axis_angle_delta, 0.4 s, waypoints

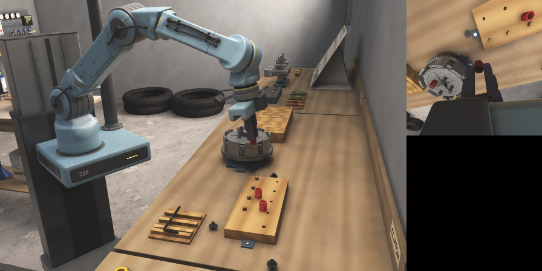R 696 214 130, 16 7 -99, 38 -92 0, 16. Base. Camera 1305 -438 460, -73 59 -35, 64 77 -5

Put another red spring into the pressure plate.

position: -8.5 4.5 0.9; rotation: 0.01 -0.03 1.00 7.8; gripper: 0.9
base: 0.0 0.0 0.0
